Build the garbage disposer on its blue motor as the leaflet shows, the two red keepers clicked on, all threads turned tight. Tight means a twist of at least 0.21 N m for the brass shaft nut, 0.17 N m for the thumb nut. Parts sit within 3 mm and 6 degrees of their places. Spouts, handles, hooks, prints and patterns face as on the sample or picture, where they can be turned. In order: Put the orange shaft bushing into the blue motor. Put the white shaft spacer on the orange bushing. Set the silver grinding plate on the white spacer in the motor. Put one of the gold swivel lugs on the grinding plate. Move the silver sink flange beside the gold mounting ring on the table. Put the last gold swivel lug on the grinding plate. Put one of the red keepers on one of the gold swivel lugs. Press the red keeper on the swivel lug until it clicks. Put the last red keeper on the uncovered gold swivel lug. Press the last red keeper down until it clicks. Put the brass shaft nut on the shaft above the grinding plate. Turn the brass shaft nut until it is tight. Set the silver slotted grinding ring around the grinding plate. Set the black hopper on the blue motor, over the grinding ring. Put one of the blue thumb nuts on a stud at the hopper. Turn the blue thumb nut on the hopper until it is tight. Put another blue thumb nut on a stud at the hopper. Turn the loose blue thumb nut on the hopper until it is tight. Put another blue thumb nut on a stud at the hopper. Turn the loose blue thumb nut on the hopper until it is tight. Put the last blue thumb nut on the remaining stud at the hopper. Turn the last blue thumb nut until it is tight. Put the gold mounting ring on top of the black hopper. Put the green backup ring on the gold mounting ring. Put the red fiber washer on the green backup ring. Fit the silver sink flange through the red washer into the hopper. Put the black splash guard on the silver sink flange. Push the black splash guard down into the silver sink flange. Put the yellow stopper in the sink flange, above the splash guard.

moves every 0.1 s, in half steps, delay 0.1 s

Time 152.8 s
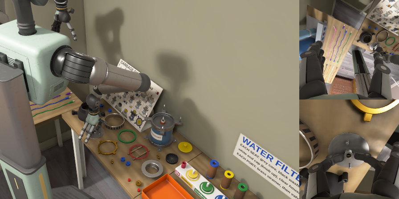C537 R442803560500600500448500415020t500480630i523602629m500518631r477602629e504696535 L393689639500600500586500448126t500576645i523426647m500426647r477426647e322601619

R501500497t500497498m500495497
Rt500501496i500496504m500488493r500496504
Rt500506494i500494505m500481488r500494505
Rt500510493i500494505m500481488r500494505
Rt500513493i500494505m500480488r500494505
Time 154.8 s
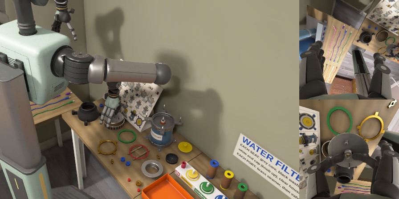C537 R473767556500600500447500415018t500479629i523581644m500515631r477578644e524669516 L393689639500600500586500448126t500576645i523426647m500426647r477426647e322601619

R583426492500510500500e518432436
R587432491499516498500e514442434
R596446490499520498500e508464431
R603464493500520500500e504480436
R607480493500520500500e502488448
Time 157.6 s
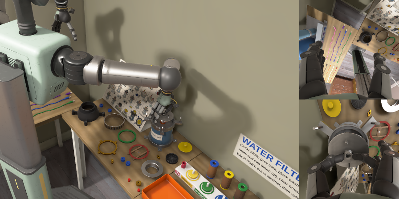C537 R539757552500600500423500436018t500479630i523579645m500515631r477578645e529655485 L393689639500600500586500448126t500576645i523426647m500426647r477426647e322601619

R495518496503498498500
R496518498
R497516499
R498512501
R497508499
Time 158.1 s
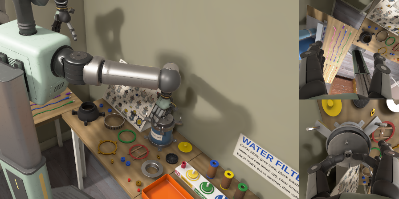C537 R539763552502600503424503435018t500480629i523579645m500515632r477578645e529656485 L393689639500600500586500448126t500576645i523426647m500426647r477426647e322601619

R497506499
R497510499
R497512499
R496508498t500513492m500479487
hold
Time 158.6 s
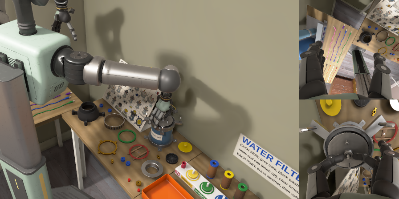C537 R539766552502600502424503435018t500480629i523579645m500515632r477578645e529658486 L393689639500600500586500448126t500576645i523426647m500426647r477426647e322601619

hold
R499500498t500512493m500481489
Rt500506497m500491496
Rt500499500m500500501
Rm500501500
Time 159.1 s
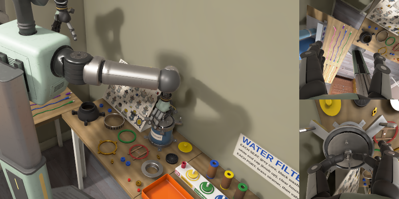C537 R539767552502600502424503435018t500479630i523579645m500515631r477578645e529658486 L393689639500600500586500448126t500576645i523426647m500426647r477426647e322601619

hold
Rt500499500m500502500
R497498499t500497500m500503500
Rt500494500i500504498m500507500r500505498
Rt500495500i500513493m500507500r500513493
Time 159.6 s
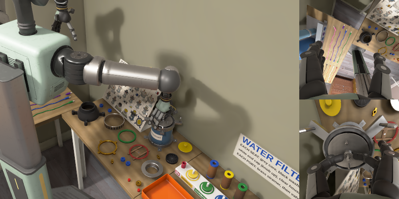C537 R539767552502600502424503435021t500478630i523579645m500517632r477578645e529658486 L393689639500600500586500448126t500576645i523426647m500426647r477426647e322601619

Rt500498499i500514492m500505499r500516491
Ri500513492r500515491
Rt500501500i500512492r500513491
Ri500510493r500509493
Ri500507494
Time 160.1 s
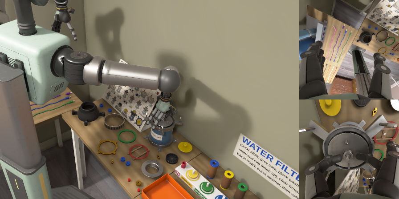C537 R539767552502600502424503435031t500475629i523595635m500523631r477597634e529658486 L393689639500600500586500448126t500576645i523426647m500426647r477426647e322601619

Rr500503497
Ri500502498
Ri500502498
Rr500503497
R497486499r500503497
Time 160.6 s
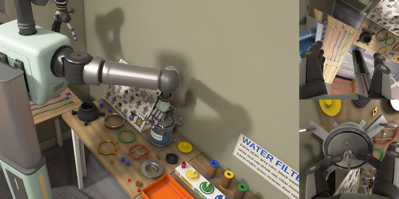C537 R539767552502600503424503435031t500475629i523599632m500523631r477600632e529658486 L393689639500600500586500448126t500576645i523426647m500426647r477426647e322601619

R497468499
R492458495i500503498
R486460490r500503498
R469466477i500504496
R447472463r500504497
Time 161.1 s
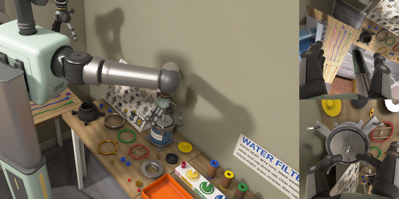C537 R538759551502600503424503435031t500475629i523600632m500523631r477600632e529655481 L393689639500600500586500448126t500576645i523426647m500426647r477426647e322601619

R429476448r500502498
R417478437
R412488433497502499500r500501499
R412504433497504499500
R416528440498504501500
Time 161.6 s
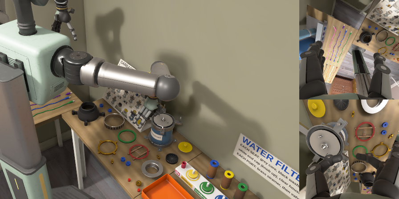C537 R520754537502600502424503435031t500475629i523602629m500523631r477601631e526655468 L393689639500600500586500448126t500576645i523426647m500426647r477426647e322601619

R421550444498504504500
R424562449498504504500
R425566451498504501500e502514506
R423566450498504501500
R424562452
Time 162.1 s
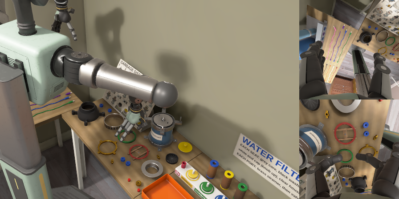C537 R498767522501600500421501438031t500475629i523602629m500523631r477602630e525659464 L393689639500600500586500448126t500576645i523426647m500426647r477426647e322601620

R421560448498502501500
R420560447
R426558452
R432558458501500502500
R452552469e495540510
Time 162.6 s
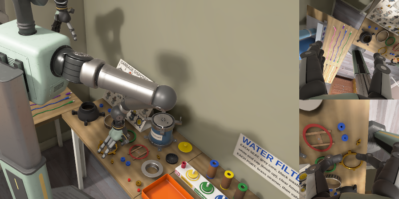C537 R478784509501600499420500440031t500475629i523602629m500523631r477602630e525667468 L393689639500600500586500448126t500576645i523426647m500426647r477426647e322601620

R475542483e493534500
R491526494
R497508499
hold
hold
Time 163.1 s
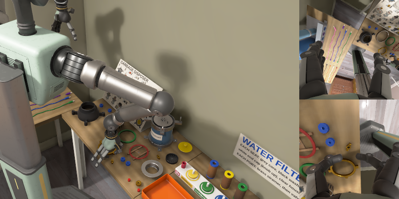C537 R472793505500600499420500440031t500475629i523602629m500523631r477602630e524674470 L393689639500600500586500448126t500576645i523426647m500426647r477426647e322601619

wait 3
R499500498
R501500497
hold
hold
R499512498t500501500m500499500r500501499
